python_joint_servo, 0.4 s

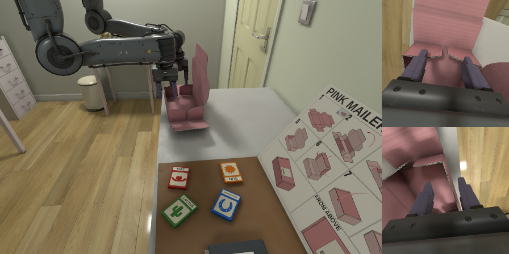R joints -5 4 -20 98 -70 -85 7, 312 -73 114, 4 6 -100, -99 11 -3, 48. L joints -4 2 -20 90 -2 -84 -68, 381 121 78, 1 0 -100, 100 0 1, 67. Torso joints 726. Base. Camera 269 -838 495, 15 80 -58, 98 -18 0
right.servo_j([-0.095, 0.073, -0.344, 1.711, -1.221, -1.490, 0.115])
right.gripper.move(0.048)
left.servo_j([-0.074, 0.031, -0.351, 1.566, -0.030, -1.474, -1.185])
left.gripper.move(0.067)
torso.move(0.726)
base.move(0.000, 0.000, 0.000)

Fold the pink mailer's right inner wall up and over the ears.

right.servo_j([-0.209, 0.152, -0.216, 1.881, -1.125, -1.329, 0.208])
right.gripper.move(0.054)
left.servo_j([-0.070, 0.028, -0.349, 1.549, -0.030, -1.472, -1.186])
